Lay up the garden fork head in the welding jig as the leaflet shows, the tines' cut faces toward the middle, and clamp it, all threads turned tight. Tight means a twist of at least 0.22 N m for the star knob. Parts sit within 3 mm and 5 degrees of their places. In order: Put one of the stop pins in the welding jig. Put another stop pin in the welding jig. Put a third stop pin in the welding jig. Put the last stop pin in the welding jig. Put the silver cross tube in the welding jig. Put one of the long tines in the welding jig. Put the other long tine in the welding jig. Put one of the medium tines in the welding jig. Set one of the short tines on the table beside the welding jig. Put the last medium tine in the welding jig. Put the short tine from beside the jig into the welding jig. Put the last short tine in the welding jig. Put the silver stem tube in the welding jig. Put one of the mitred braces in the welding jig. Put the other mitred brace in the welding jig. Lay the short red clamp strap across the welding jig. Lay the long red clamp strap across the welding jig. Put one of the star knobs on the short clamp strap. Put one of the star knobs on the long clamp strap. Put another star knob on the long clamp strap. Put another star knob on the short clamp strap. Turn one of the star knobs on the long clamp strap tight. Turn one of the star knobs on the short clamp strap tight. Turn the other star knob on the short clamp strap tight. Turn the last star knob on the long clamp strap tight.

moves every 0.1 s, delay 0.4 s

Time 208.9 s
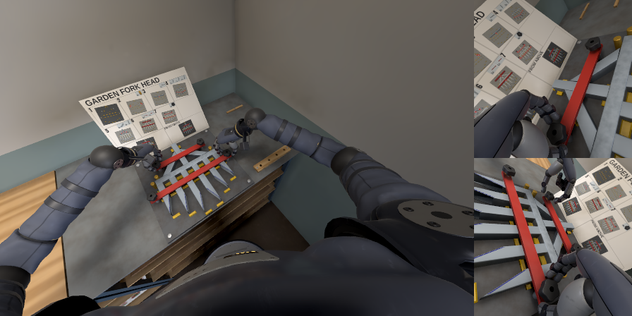C556 R488641353500600500402500518039t515520625i524573626m507574625r490540566l479539560e581599313 L415640338500600501498501400038t515480624i524426626m507426626r490459566l478460559e380600241 E486556

hold
L500501499
hold
hold
hold
R497500501 L501500503
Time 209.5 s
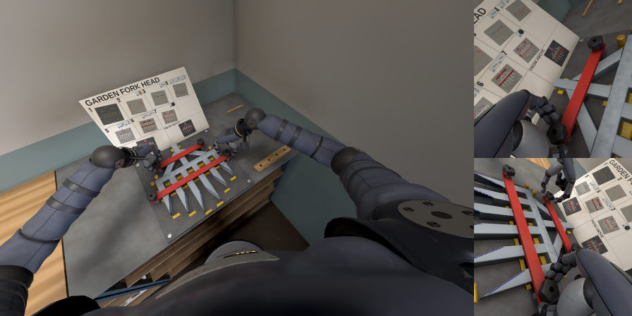C556 R488641353500600500402500518039t515520625i524573626m507574625r490540566l479539560e581599313 L415640338500600500499500400038t515480624i524426626m507426626r490460566l479461559e380601241 E486556

R493500500 L499500507
R489500493 L491500510
R485500487t500502500 L485500512
R480500491t501505499 L487500518t499496500
R477500500t501507499 L496500523t499493500
R481500513t500509499 L509500521t501490499
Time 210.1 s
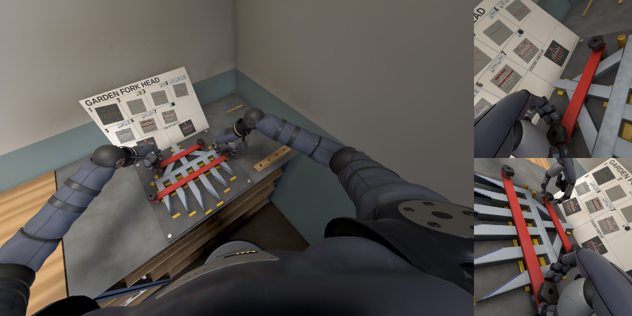C556 R487641353500600500402500518040t515518625i524573626m507574625r490540566l479539560e580599313 L414641339500600500499500400039t515481624i524426626m507426626r490460566l479461559e381601242 E486556

R490500522t497508499 L519500515t504489499
R503500524t495506499 L525500504t508490499
R515501520t494501500 L526500492t510496500
R523501509t495497501 L518501481t509503501
R524500497t498494501 L505502476t506507502
